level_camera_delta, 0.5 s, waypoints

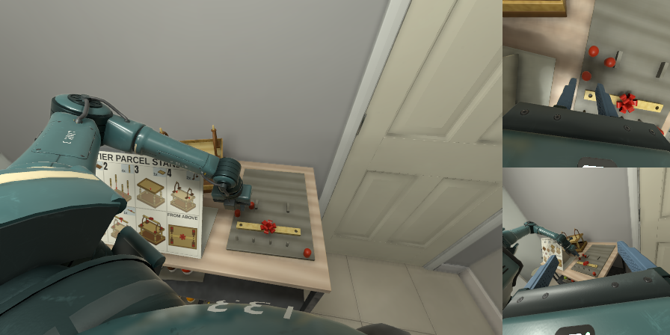R 370 210 43, -49 7 87, 87 12 48, 110. L -52 514 404, 3 96 27, 99 0 -14, 36. Base. Head 34 40. Camera 1411, 0 65 76, 100 0 0

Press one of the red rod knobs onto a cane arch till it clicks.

R500500500 L502535509500498500500 B500500500 E499500
